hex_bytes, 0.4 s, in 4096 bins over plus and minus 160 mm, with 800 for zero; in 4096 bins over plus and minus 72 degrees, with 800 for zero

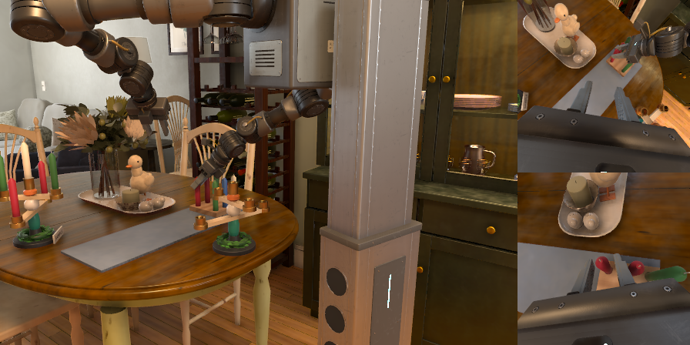R -225 416 1555, -64 74 21, 32 0 95, 36. L -305 189 1321, 8 77 64, 99 0 -12, 41. Base. Camera 525, 0 23 97, 100 0 0

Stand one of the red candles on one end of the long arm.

7FE800804800800800EB48008008008008008009F9800800800
